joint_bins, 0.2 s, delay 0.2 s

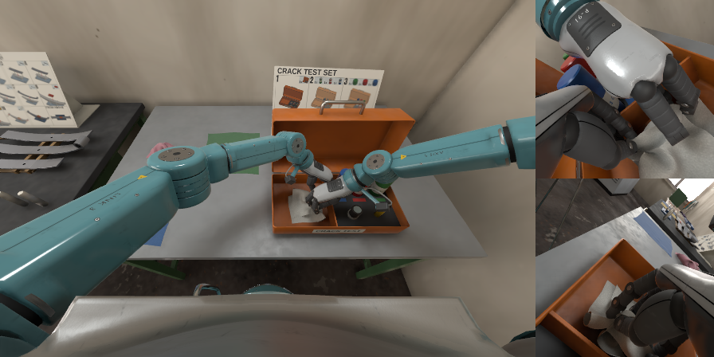R joints 103 43 -142 104 -29 20 90, 390 -166 867, 0 5 -100, 0 100 5, 0, tips 15 49 121, 29 52 124, 4 58 125. L joints 72 -11 -92 45 101 -48 -45, 455 -166 867, -7 -2 -100, 0 100 -2, 0, tips 15 -46 122, 21 -55 125, 4 -54 125. Torso joints 351. Base. Head 0 54. Camera 126 0 1397, 58 0 -81, 0 -100 0

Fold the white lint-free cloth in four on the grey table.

139 120 124 135 130 123 138 1 128 128 128 128 128 128 128 128 128 135 143 128 152 125 126 140 0 128 128 128 128 128 128 128 128 128 128 128 128 128 128 128
